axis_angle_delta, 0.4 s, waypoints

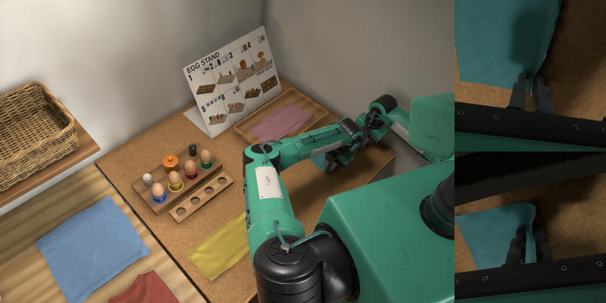R 578 -385 13, 7 2 -100, -93 -36 -7, 14. L 514 -206 13, 5 4 -100, -93 -35 -6, 13. Base. Camera -76 412 1070, 58 -21 -79, -33 -94 1

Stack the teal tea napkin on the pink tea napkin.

right position: 0.3 0.1 -0.1; rotation: 0.99 -0.10 -0.05 0.4; gripper: 0.3
left position: 0.5 0.2 -0.2; rotation: 0.26 -0.97 0.03 0.5; gripper: 0.4
base: 0.0 0.0 0.0
